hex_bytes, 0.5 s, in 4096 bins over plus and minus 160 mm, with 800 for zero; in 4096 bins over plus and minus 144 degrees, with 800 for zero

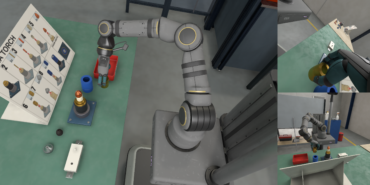R -62 711 540, -1 100 0, -18 0 -98, 33, tips 13 16 104, 18 61 105, 4 62 105. Base. Camera 815, 10 82 56, 99 -12 0

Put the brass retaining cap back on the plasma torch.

648A6E3648017FD795C6C800800800800800800800800800800800800
